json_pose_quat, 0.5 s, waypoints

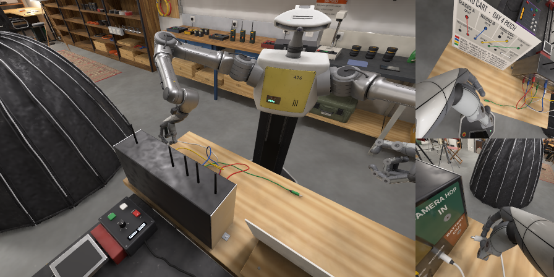R 504 -450 966, 42 15 -89, -17 -96 -24, 0, tips 18 40 122, 24 60 123, 7 48 68, -11 47 60. L 590 242 1185, -45 -75 -49, -64 -11 76, 13, tips 16 -30 122, 18 -72 124, 6 -46 80, -11 -43 71. Base. Camera 1086 -18 1576, -71 -29 -64, -36 93 -3
{"right": {"position": [0.504, -0.450, 0.966], "rotation": [0.100, -0.967, 0.107, -0.207], "gripper": 0.000, "thumb": [0.018, 0.040, 0.122], "index": [0.024, 0.060, 0.123], "middle": [0.007, 0.048, 0.068], "ring": [-0.011, 0.047, 0.060]}, "left": {"position": [0.590, 0.242, 1.185], "rotation": [0.507, 0.744, -0.435, -0.008], "gripper": 0.013, "thumb": [0.016, -0.030, 0.122], "index": [0.018, -0.072, 0.124], "middle": [0.006, -0.046, 0.080], "ring": [-0.011, -0.043, 0.071]}, "base": [0.000, 0.000, 0.000]}

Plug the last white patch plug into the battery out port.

{"right": {"position": [0.540, -0.461, 0.914], "rotation": [0.098, -0.961, 0.161, -0.205], "thumb": [0.023, 0.056, 0.115], "index": [0.022, 0.047, 0.116], "ring": [-0.011, 0.046, 0.060]}, "left": {"position": [0.590, 0.242, 1.184], "rotation": [0.506, 0.744, -0.435, -0.008], "gripper": 0.012, "index": [0.018, -0.072, 0.123], "middle": [0.006, -0.047, 0.079]}}
